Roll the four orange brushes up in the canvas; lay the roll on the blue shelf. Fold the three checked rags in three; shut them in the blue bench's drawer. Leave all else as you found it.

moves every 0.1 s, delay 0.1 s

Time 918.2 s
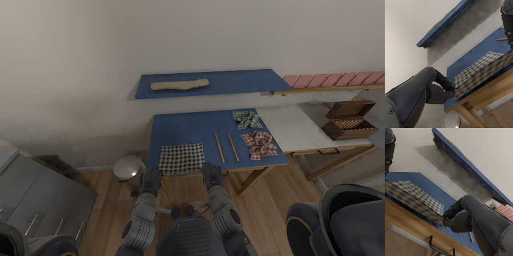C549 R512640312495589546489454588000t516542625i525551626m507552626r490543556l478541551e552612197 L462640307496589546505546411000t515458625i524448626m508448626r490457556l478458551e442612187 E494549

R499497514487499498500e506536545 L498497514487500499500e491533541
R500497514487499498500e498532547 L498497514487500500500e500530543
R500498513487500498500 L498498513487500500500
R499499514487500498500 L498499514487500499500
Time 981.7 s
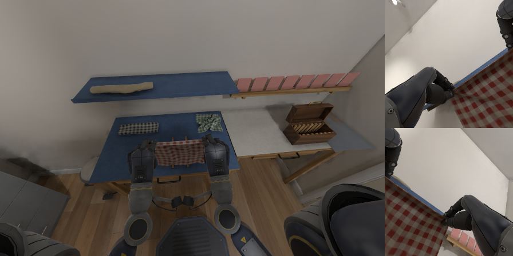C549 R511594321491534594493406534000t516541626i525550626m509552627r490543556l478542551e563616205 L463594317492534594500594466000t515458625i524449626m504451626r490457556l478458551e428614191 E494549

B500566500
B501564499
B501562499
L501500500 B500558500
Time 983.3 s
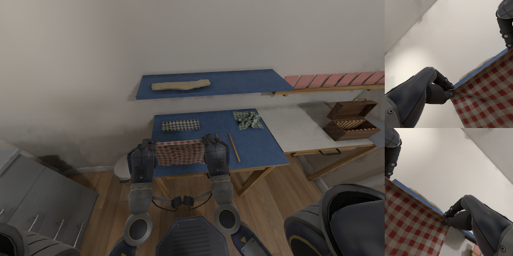C549 R511594321491534594493406534000t516541626i525550626m509552627r490543556l478542551e567616205 L462595317492534594500594466000t515458625i524449626m504451626r490457556l478458551e431614191 E494549

hold
hold
hold
hold
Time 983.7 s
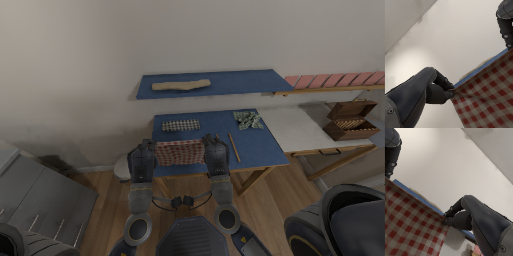C549 R511594321491534594493406534000t516541626i525550626m509552627r490543556l478542551e567616205 L463595317492534594500594466000t515458625i524449626m504451626r490457556l478458551e432614191 E494549

hold
hold
hold
hold
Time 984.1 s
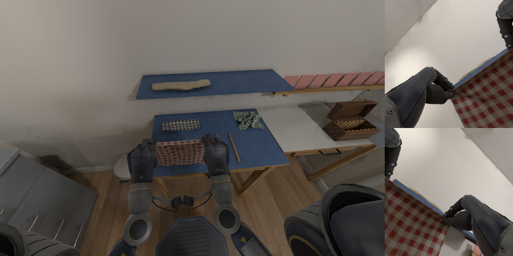C549 R511594321491534594493406534000t516541626i525550626m509552627r490543556l478542551e567616205 L463595317492534594500594466000t515458625i524449626m504451626r490457556l478458551e432614191 E494549

R500500499 L500500499
R500500497 L500500497
R501500495501500500500 L501500495501500500500
R501500493 L501500493
R501501492501500500500 L501501492501500500500
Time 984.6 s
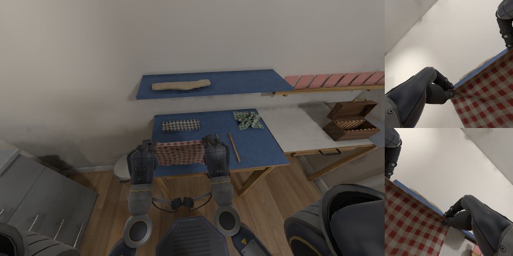C549 R511594320491533594493406533000t516541626i525550626m509552627r490543556l478542551e569615205 L463595315492534594500594466000t515458625i524449626m504451626r490457556l478458551e429613190 E494549

R501502490502500500500 L501502490502500500500
R502504488 L501503488
R502505487501500500500 L501504487501500501500
R502507485 L501507485
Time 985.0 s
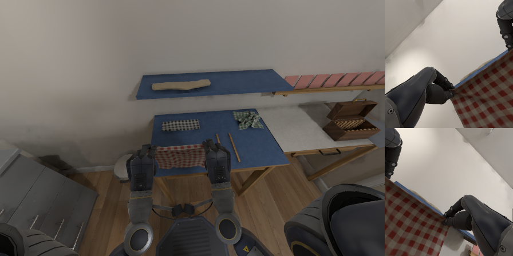C549 R512596315490532594493405531000t516541626i525550626m509552627r490543556l478542551e575612204 L463596311492532595500595468000t515458625i524449626m504451626r490457556l478458551e424609188 E494549

R502510484 L501510484
R502514485 L502514485e490490495
R502519488e508493498 L502519487e493493497
R501521493499501500500e503496498 L501521493499500499500e496497499
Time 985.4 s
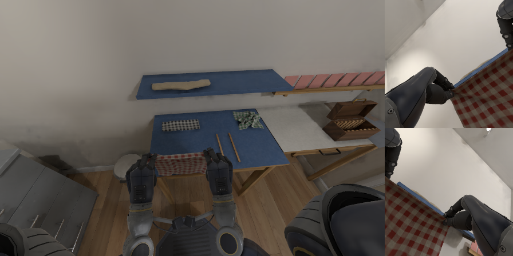C549 R512601308490531595493405530000t516541626i525550626m509552627r490543556l478542551e581608203 L464601304492531595499595469000t515458625i524449626m504451626r490457556l478458551e419604186 E494549

R500521497497500500500e500499499 L500521497497500499500
R500521500495500500500e499499498 L499521499495500500500
R500521500493500499500 L500522500493500500500
R500520501492500499500 L500520502492500499500
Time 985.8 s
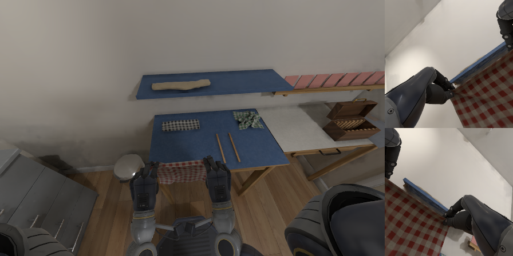C549 R512611307491536593493407536000t516541626i525550626m509552627r490543556l478542551e580607202 L464611302493536593500593464000t515458625i524449626m504451626r490457556l478458551e419604186 E494549

R500519503491500499500 L500518503491500499500
R500517507490500499500 L499517507490500499500
R499516510489500499500 L499516510489500499500
R499515513488500498500e478502490 L498515512488500499500
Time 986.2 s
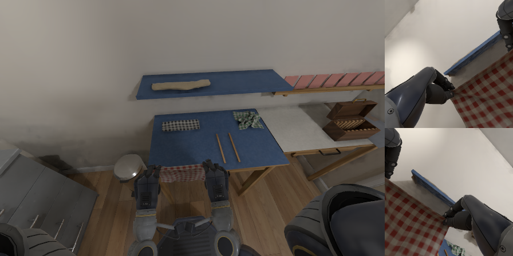C549 R512620309491549587492413549000t516541626i525550626m509552627r490543556l478542551e576608200 L464620305493549587502587451000t515458625i524449626m504451626r490457556l478458551e423605185 E494549

R499514513488500498500e472502488 L498514513488500499500
R499512514489500499500 L498513514489500499500
R499511514489500499500 L498512514489500499500e544505497
R499510514490500499500 L499510514490500499500e552502498
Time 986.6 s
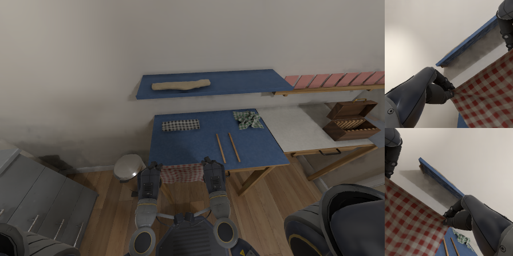C549 R512626315493564576490423563000t516541626i525550626m509552627r490543556l478542551e562609195 L463627310494564576503577436000t515458625i524449626m504451626r490457556l478458551e438607183 E494549

R499509513491500499500 L499510513490500499500e559500502
R499506512492500500500e456499496 L498507512492500499500e556499506
R499504510494500500500e471502502 L497502511495500500500e533503509
R499502509496499499500e483504505 L498501509496500500500e510508510
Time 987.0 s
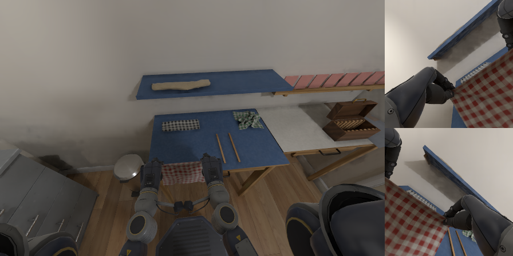C549 R511631319494573568490432572000t516542626i525550626m509552627r490543556l478542551e547608194 L463631315495573568504568427000t515458625i524448626m504451626r490457556l478458551e457607184 E494549

R500502509496500499500e497510510 L499503507496501500500e492512510
R500503508496500500500e510515514 L499504507495501500500e479516512
R499505509494500500500e518521522 L499505509494500499500e471521518
R499507514491500499500e519527533 L498507514491499499500
